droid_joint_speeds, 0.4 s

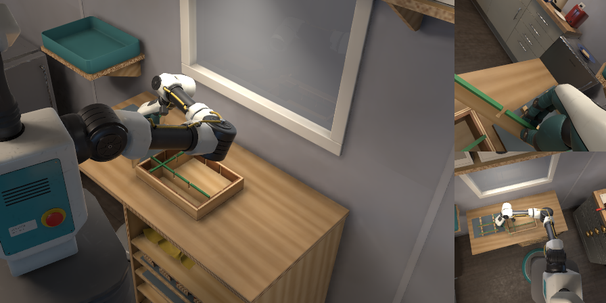R joints 1 65 94 92 -62 -46, 423 -459 970, 4 3 -100, 73 69 5, 1, tips 14 40 125, 23 56 125, 6 56 125, -10 43 56, -22 42 51. Torso joints 440. Base. Camera -864 50 1974, 66 -42 -62, -52 -86 3

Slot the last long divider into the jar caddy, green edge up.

[-0.06, 0.21, -0.27, 0.57, -0.40, -0.95, 1.00, 0.000, 0.000, 0.000, 0.000, 0.000, 0.000, 0.000, 0.000, 0.000, 0.000, 0.000, 0.000, 0.000, 0.000, 0.000, 0.000, 0.000, 0.000, 0.000]
